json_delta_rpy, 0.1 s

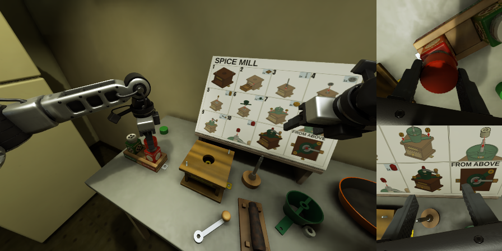R 421 -273 1067, 61 -8 -78, -14 -99 -1, 61. L 462 178 945, 0 0 -100, 91 42 0, 47. Base. Camera 127 7 1266, 81 7 -58, 9 -100 0

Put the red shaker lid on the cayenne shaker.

{"left": {"position": {"x": 0.2, "y": 0.0, "z": -4.4}, "grip": 0.37}}
